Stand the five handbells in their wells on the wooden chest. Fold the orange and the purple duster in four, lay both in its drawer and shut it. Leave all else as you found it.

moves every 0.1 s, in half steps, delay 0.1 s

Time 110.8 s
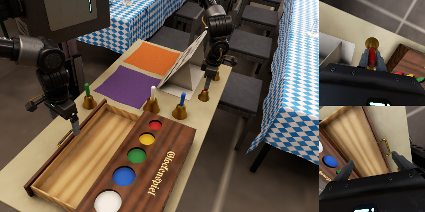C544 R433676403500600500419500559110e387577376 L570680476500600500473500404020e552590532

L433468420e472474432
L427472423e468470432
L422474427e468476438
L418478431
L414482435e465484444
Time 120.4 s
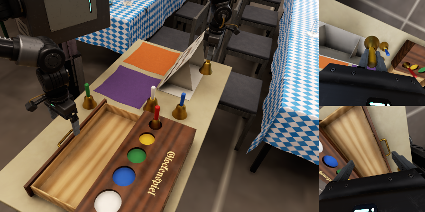C544 R433676403500600500419500559110e387577376 L571656501500600500473500404020e552571556

L441466412e482468427
L439468414e482478429
L439470414e475472424
L439474416e467466422
L439476414e463472420
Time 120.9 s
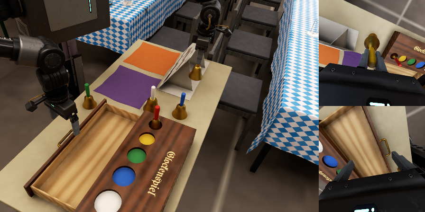C544 R433676403500600500419500559110e387577376 L554648477500600500473500404020e546563536

L437480414
L435484414
L435488416
L435492416
L433496414
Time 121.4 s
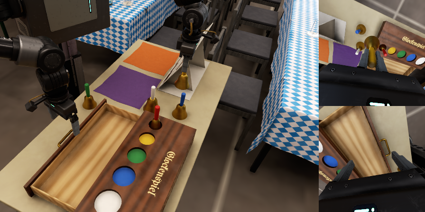C544 R433676403500600500419500559110e387577376 L537643454500600500473500404020e535559515

L433504416
L433516416
L437526420e439520422
L438542426
L444556434
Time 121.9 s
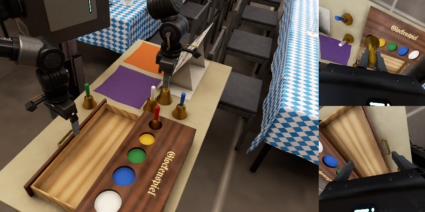C544 R433676403500600500419500559110e387577376 L519646432500600500473500404020e520563493

L455576447
L466590460
L478600473
L487600483
L494584494
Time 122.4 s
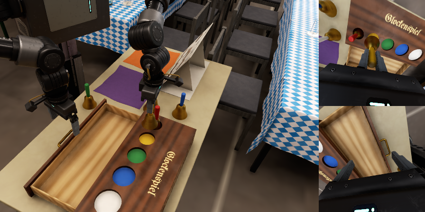C544 R433676403500600500419500559110e387577376 L507667419500600500473500404020e509579478

L498560500
L500532502
hold
hold
hold
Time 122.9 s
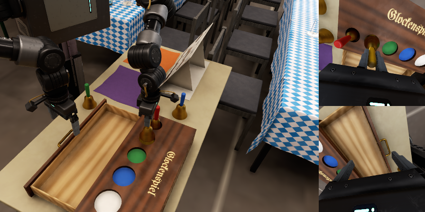C544 R433676403500600500419500559110e387577376 L507681418500600500473500404020e508589476

hold
L500508500
L500518502
L500522502
L500522502
L500522500
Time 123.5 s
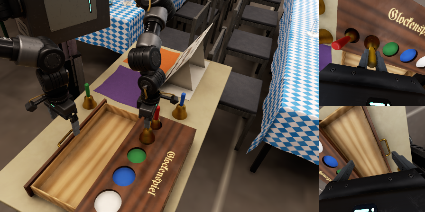C544 R433676403500600500419500559110e387577376 L507684418500600500473500404020e508591476

L500518500
L498510500
hold
hold
hold
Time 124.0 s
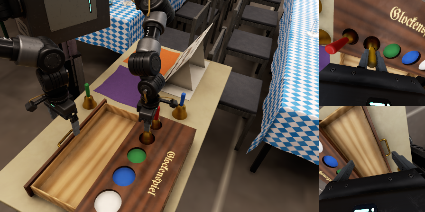C544 R433676403500600500419500559110e387577376 L507688418500600500473500404020e508594475

L500500500500500500523
hold
hold
L500500502
hold
hold
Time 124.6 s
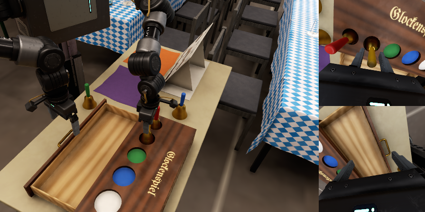C544 R433676403500600500419500559110e387577376 L507689418500600500473500404043e508594475

R498502504498502500460 L496488502
R495504510496502502460 L490466505
R490510525492508507460 L475452515
R485518545485514513460 L456448531
R480524561479520517468 L445456545
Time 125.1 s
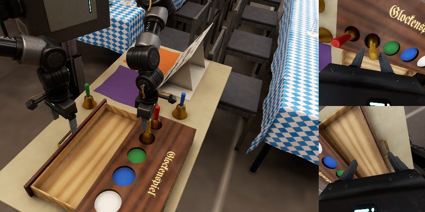C544 R432677406498600497421500561081e391577377 L504683419500600500473500404043e510589477

R478524565477520519500 L451468553
R476526567479520521500e630516568 L461482556
R474526565481522523500e627510582 L474492559
R474526565481522523500e621512592 L492500560
R474524565481522523500e605528591 L510506563
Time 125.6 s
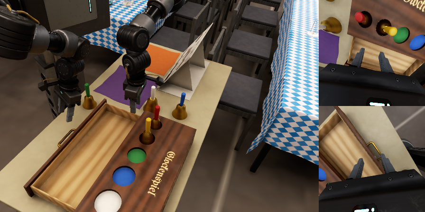C544 R426684422478596481433500575049e423580392 L493675433500600500473500404043e518582484

R476524567483522523500e585544583 L530516564
R476524567485520523500 L546526563
R479520557487518521500 L549532553
R484514539491512515500 L542532539
R491508521496506508500 L525524520
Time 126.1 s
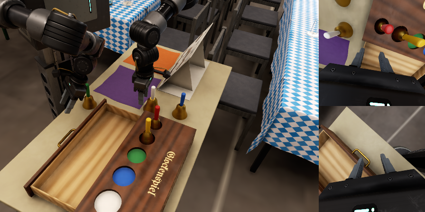C544 R420690440454585473449500586049e446591414 L501680449500600500473499404043e531585495

R496504508 L510512507
hold
hold
hold
B500500505
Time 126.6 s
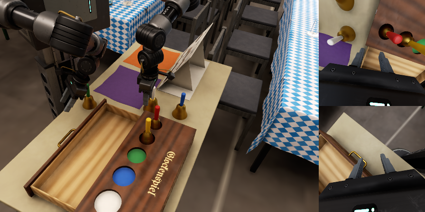C544 R419691442451582472451500587049e448594417 L505684451500600500473500404043e534587498

B500500519
B500500537
L502500504 B500500551
R504498504 L504500506 B500500554
B500500546
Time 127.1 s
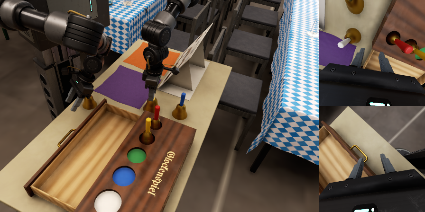C544 R426691444454583468443500582049e458594421 L511683461500600500482500402043e536587510

B499500530
B498500513
R494502494 L494498492 B493500512
B484500525
L498498504 B475499545
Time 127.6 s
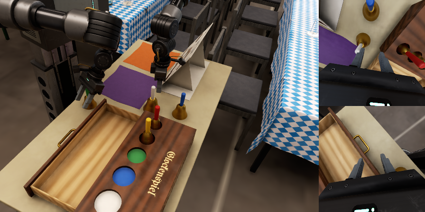C544 R434691447457582463435500576049e467593428 L516684473500600500492500400043e536587525

R497496510 B468498564
L499496514 B463497574
R500498506 B459496579
B458496578
B459496574
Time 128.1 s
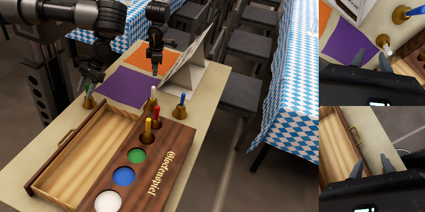C544 R434691465465582455421500561049e470594452 L510683507500600500513500401043e518587560

B464497565
B471497553
L502502498 B479498539
R504502496 B488498521
L504502492
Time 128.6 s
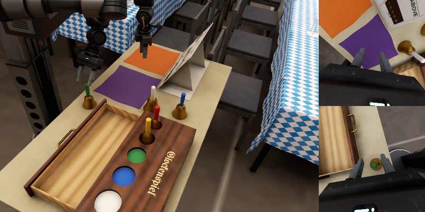C544 R430691482476582449410500543049e469594478 L495683539500600499534499406043e492587594

R502502494
hold
hold
hold
hold
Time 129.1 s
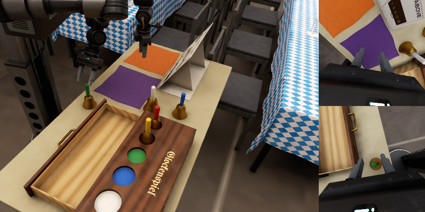C544 R430691482476582449409500542049e469594478 L495684540500600500535500406043e491587594

hold
hold
B500500500
R500500498
R500500500
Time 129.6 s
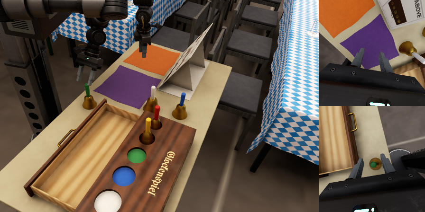C544 R430691482476582449409500542049e469594478 L495684540500600500534500406043e491587594

hold
hold
hold
R500518500
R500536500
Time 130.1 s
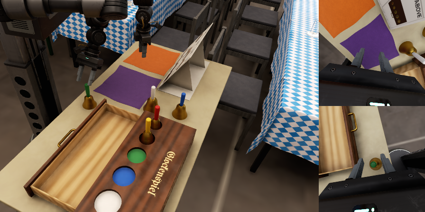C544 R430691482476582449409500542049e469594478 L494683540500600500534500406043e491587594

R500550500
R500556500500500500460
R500552500500500500460
R500538500502500500460
R500522500502500500460
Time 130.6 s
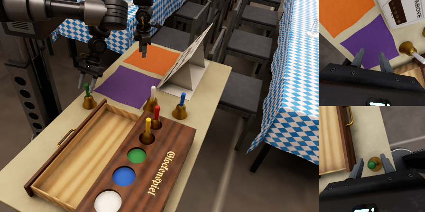C544 R430704482476582448409500542044e469605479 L494683540500600500534500406043e491587594

R500504500500500498470
R500476498500500498500
R502448494
R509422483e506422474
R514408467e500400464
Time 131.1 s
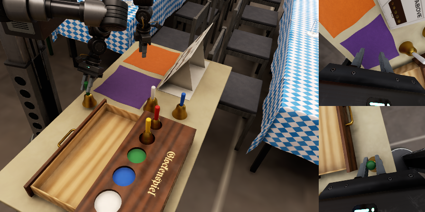C544 R430701481476583449409500542020e469603478 L494683540500600500535500406043e491587594

R523410445500498500500e490386459
R532426428500496500500e485396443
R541446416e483422423
R546460411498496500500
R552472405498496500500
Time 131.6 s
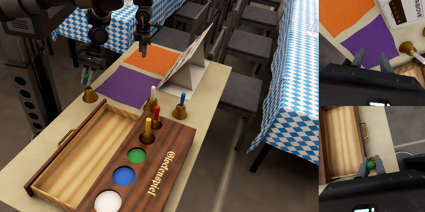C544 R437681466477583449408500540020e466577464 L494683540500600500535500406043e491587594

R554482407500496500500
R556486409500496500500
R560490409498494500500
R564492410498494498500
R565494414
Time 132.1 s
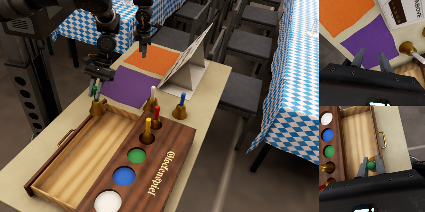C544 R452676441479583448407499537020e460570441 L494683540500600500534500406043e491587594

R567496416500496500500
R571498414500494500500
R573498416498494498500
R575498420498494498500e492520471
R579500423500494498500e497530478
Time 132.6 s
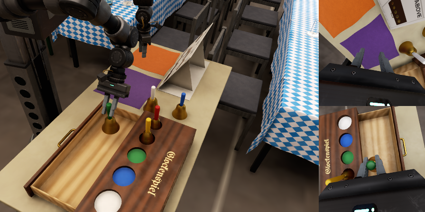C544 R469675417481583447406499533020e454571429 L494683540500600500534500406043e491587594

R581500427500494498500e503534486
R584500429498494498500e510538499
R582504435498494498500e515542509
R567512452500492498500e519546513
R548518471e515544511
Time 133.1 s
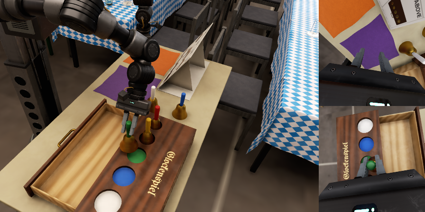C544 R490676396483583446404499529020e455580426 L494683540500600500535500406043e491587594

R525512487498496500500
R508504498
hold
hold
hold
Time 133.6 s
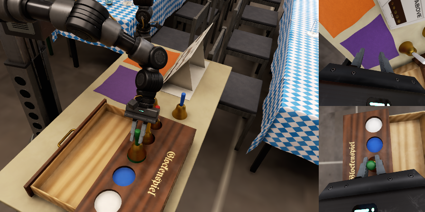C544 R496678392485582445403500526020e458586428 L494683540500600500534500406043e491587594

hold
R500508504
R500516506
R500518504e500524494
R500518502
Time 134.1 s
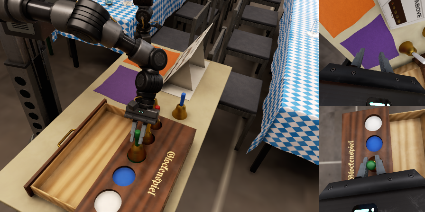C544 R497681393485582445403500526020e458587429 L494683540500600500534500406043e491587594

R498520500
R500518500
hold
R500500502
R500498502500500498500
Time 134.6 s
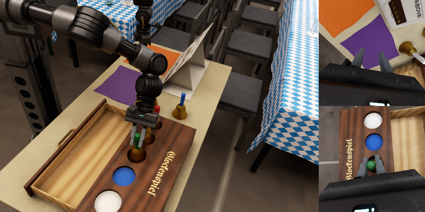C544 R496685393485582445403499526020e458592428 L494683540500600500535500406043e491587594

hold
hold
R500500500502500500522
hold
R500500502500500500500
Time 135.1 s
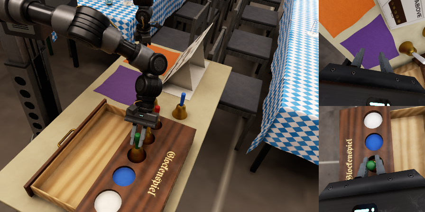C544 R497685393485583446403500526020e458592428 L494683540500600500534500406043e491587594

hold
R498500500
hold
R500496500
R502476506500498500500
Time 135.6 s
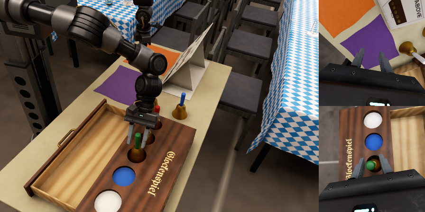C544 R496685393485583446403500526042e458592428 L494683540500600500534500406043e491587594

R503456516500492498500
R512442541500474498500
R518442567500458500508
R527452588500448500500
R534468596500446500500
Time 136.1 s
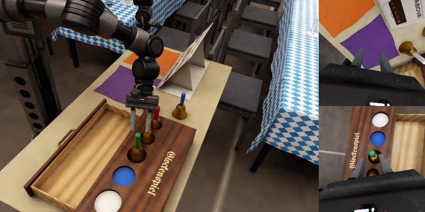C544 R500673403499583444400501503042e456581427 L494683540500600500535500406043e491587594

R540482599500446500500
R544490599500448500500
R548494599500448500500e512496529
R550498597500450500500e514502531
R554502595500450500500e514508529
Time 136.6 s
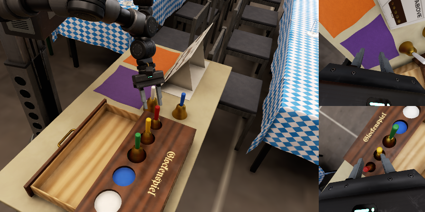C544 R513669432528582451413500451050e458574436 L494683540500600500534500406043e491587594

R556506594500452500500e515518525
R561510592500452500500e513530517
R565512590502452498500e515532519
R567516586502452498500e515526525
R569520584500452498500e516530531
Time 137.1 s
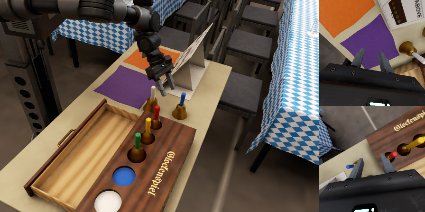C544 R528671454545583466439501421050e462579441 L494683540500600500534500406043e491587594

R569526580500454500500e516546527
R571534576500456500500e516552531
R568548568502460498500
R558556560502464498500
R540556538500476498500
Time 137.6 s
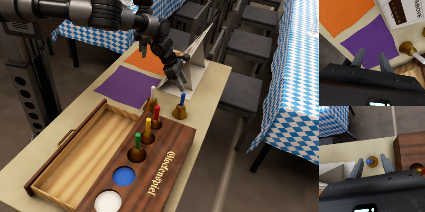C544 R547681475555583486475500403050e466591450 L494683540500600500535500406043e491587594

R521548519500488498500e503554514 Le500500500
R508530506e500536500
Re500514500
hold
hold
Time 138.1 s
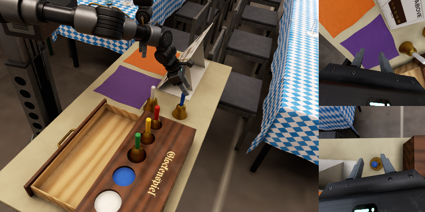C544 R551689479556582491483500401050e468601455 L494684540500600500534500406043e490587594

hold
hold
R500520498
R500538498
R498554498
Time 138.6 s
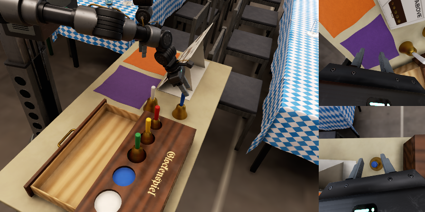C544 R551692478556582491483501401050e468602455 L494683540500600500535500406043e491587595

R500558498500500500460
R498554500500500500460
R498542500500500500460
R498522500
R500502500500500500464
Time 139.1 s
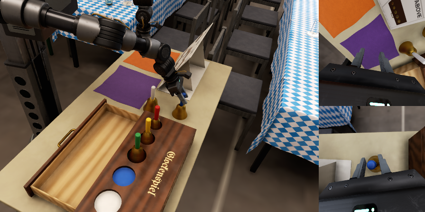C544 R551705478556582491483500401028e467613458 L494683540500600500534500406043e491587595

R500474494
R501448484
R502424464498502500500
R501412448500502500500
R500410430500504500500
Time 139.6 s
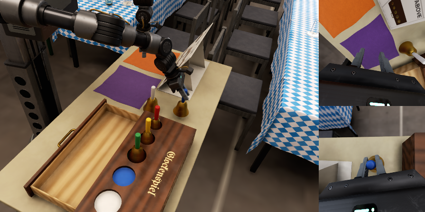C544 R551693473556582490482500402020e467606453 L495683540500600500534500406043e491587595

R497418420500504500500
R495426416500504500500
R491430413500504500500
R485432413
R479434413500504500500
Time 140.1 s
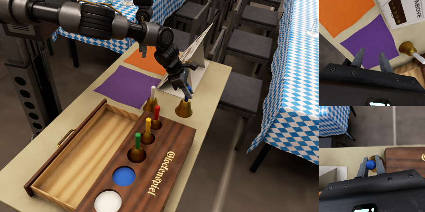C544 R549671449555583488479500402020e460588432 L495684540500600500534500406043e491587595

R473436412
R469440412500504500500
R465442412500504498500
R461444411e448460439
R455446413500504500500e446472439
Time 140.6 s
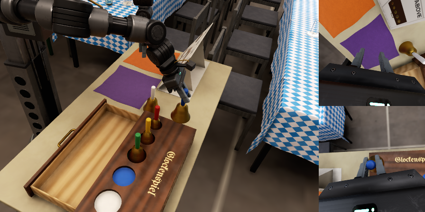C544 R540656425555582486476500403020e447578415 L495684540500600500534500406043e490587595

R451448415e442486436
R447452417500504500500
R443456416500504500500
R439458418500504500500
R435462418498504500500
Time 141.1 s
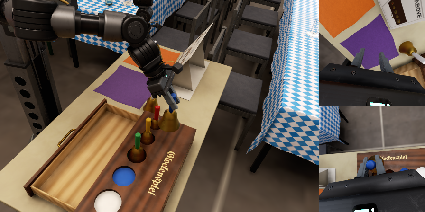C544 R527644405554582485472500404020e433575402 L494683540500600500534500406043e490587595

R429472422498504500500
R425480421500504500500
R420492425500504500500
R420508429500504500500
R424532437500504500500
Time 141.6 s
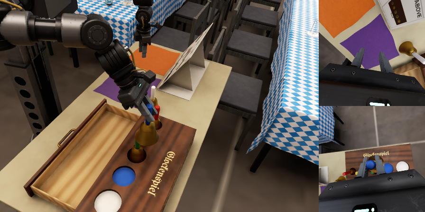C544 R507640384554582482469500405020e412575388 L494683540500600500534500406043e490587595

R431556448500504500500
R448578463500504500500
R463596476
R479604487
R486602495500502500500
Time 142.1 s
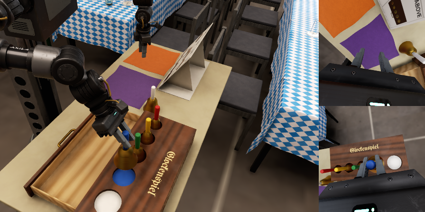C544 R493660373553582481466500406020e396586380 L494683540500600500535500406043e490587595

R492582500e506544496
R496560500
R498530500
hold
hold
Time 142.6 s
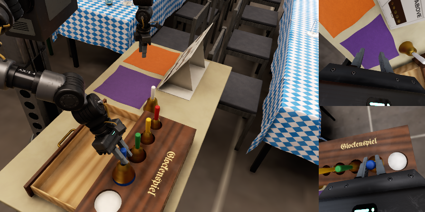C544 R491677372553582480466500406020e397596380 L494683540500600500534500406043e490587595

hold
hold
hold
R500498502
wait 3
R500506502
R502516504
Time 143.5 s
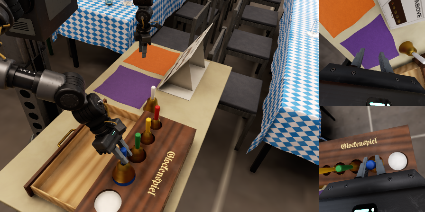C544 R491677372553582481466500406020e397596380 L494683540500600500534500406043e490587594

R502522502
R500522502
R498520502
R498516500
R498510500
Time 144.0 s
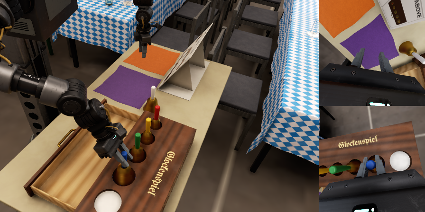C544 R492683373553582481466500406020e399598380 L494683540500600500534500406043e491587595

hold
hold
R500500502500500500522
hold
hold
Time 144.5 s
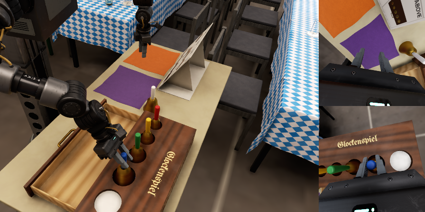C544 R492684373554582480466500406029e399599380 L494683540500600500534500406043e491587595

hold
R500486500
R500460500
R499434512502502502500
R498414530502504506500
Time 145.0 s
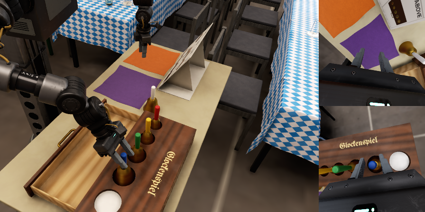C544 R492678373553582480465500406042e398597380 L494683540500600500535500406043e491587595

R501418556503508510508e527450512
R505442584503510512500
R508470605503510512500
R507490613505510512500
R509502613505510512500
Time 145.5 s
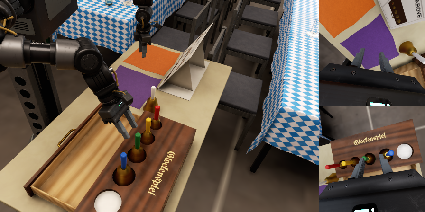C544 R493663393545587480458500409042e406587383 L494683540500600500535500406043e490587594

R509508613505510512500
R511510613505508510500e591478558
R513512613506508508500e586480561
R515516613506508508500
R515518611505508510500
